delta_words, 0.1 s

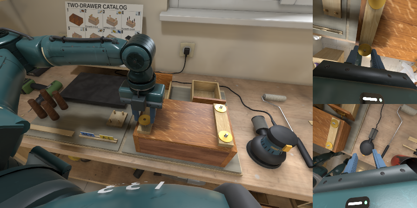R 424 232 272, -14 95 26, 90 1 44, 44. L -36 349 288, 0 100 0, 98 0 -19, 39. Base. Head 26 45. Camera 543, 0 71 71, 100 0 0

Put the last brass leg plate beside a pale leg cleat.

R right 0 tipaway 0 L down 2 close 10 B500500500
